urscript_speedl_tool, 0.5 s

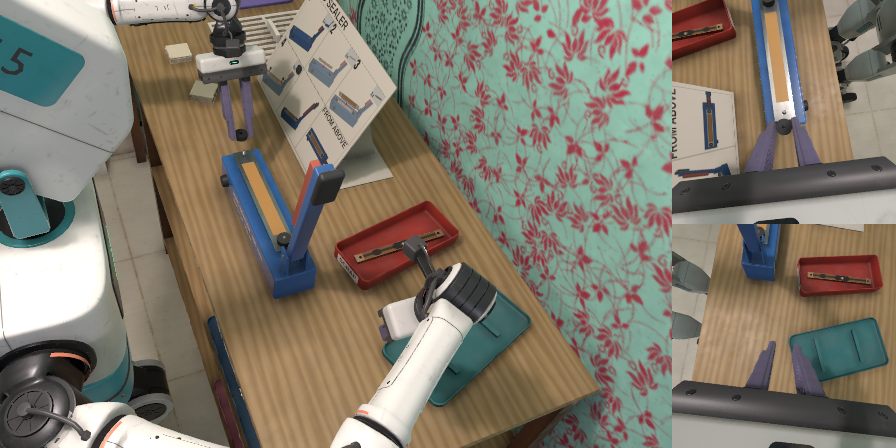R 183 864 517, -13 93 35, 93 0 36, 29. L -109 903 991, 14 93 -34, -92 0 -39, 26. Base. Camera 1028, 8 76 64, 100 -10 0

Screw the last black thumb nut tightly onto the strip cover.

speedl(in_tool([0.000, 0.000, 0.000, 0.00, 0.00, 0.00]), a=5) # right
rq_move(198) # right
speedl(in_tool([0.021, 0.006, 0.012, 0.00, 0.00, 0.00]), a=5) # left
rq_move(254) # left
set_base([0.000, 0.000, 0.000])
